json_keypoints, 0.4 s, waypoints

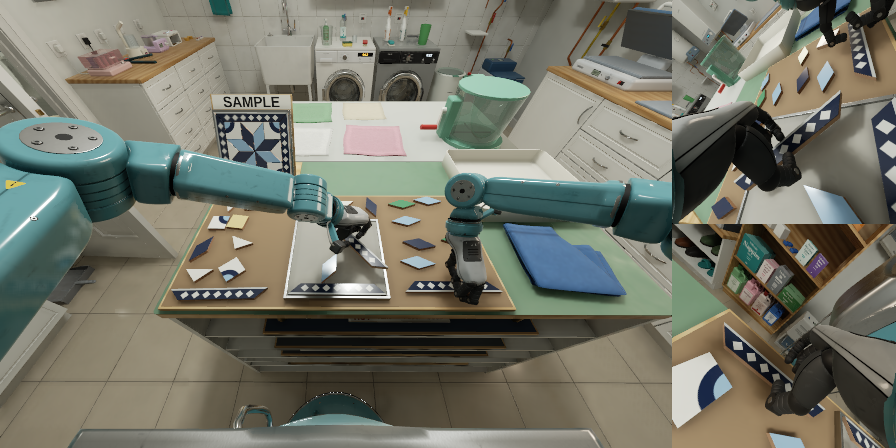R 380 -273 31, 0 0 -100, -100 0 0, 18, tips 17 24 107, 17 70 108, 6 44 74. L 488 -41 51, -1 1 -100, -63 78 1, 12, tips 18 -28 106, 18 -66 107, 6 -45 63. Base. Head 0 49. Camera 147 0 510, 66 0 -75, 0 -100 0
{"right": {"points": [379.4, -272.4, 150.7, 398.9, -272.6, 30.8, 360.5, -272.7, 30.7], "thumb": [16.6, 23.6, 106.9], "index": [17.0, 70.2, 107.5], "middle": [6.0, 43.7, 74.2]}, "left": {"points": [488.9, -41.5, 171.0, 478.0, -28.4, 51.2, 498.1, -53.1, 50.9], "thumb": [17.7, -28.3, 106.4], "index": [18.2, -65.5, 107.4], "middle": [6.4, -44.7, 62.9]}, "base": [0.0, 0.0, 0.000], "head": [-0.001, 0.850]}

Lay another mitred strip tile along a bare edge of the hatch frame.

{"right": {"points": [379.3, -272.5, 151.0, 398.9, -272.6, 31.1, 360.4, -272.8, 31.0], "thumb": [16.5, 23.5, 106.9], "index": [16.7, 70.2, 107.6], "middle": [6.2, 43.7, 74.1]}, "left": {"points": [476.0, -84.8, 170.0, 474.1, -74.8, 50.0, 478.1, -94.4, 49.9], "thumb": [18.4, -39.0, 101.9], "index": [19.6, -55.7, 103.0], "middle": [6.4, -44.2, 63.1]}, "base": [0.1, 0.0, 0.000], "head": [-0.004, 0.850]}
